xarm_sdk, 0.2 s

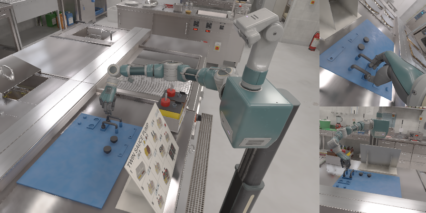R 585 -404 108, -1 0 -100, 35 94 0, 24, tips 15 27 125, 24 66 125, 6 66 126, -10 40 66, -22 39 59. Base. Camera 475 683 892, -12 -82 -57, -99 10 8
arm.set_servo_cartesian([584.9, -403.7, 107.6, 180.0, -0.7, 159.3])
arm.set_gripper_position(215)
arm.move_thumb(15.3, 26.9, 124.7)
arm.move_index(23.5, 66.4, 125.2)
arm.move_middle(5.9, 65.9, 125.8)
arm.move_ring(-9.6, 40.0, 65.8)
arm.move_little(-21.6, 38.9, 59.0)
base.move(0.0, 0.0, 0.0)

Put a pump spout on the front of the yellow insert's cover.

arm.set_servo_cartesian([585.3, -405.1, 91.7, 180.2, -0.3, 159.8])
arm.set_gripper_position(211)
arm.move_thumb(15.4, 27.9, 124.2)
arm.move_index(23.5, 66.5, 125.2)
arm.move_middle(5.9, 65.3, 125.3)
arm.move_ring(-9.7, 39.9, 65.7)
arm.move_little(-21.4, 39.0, 58.5)
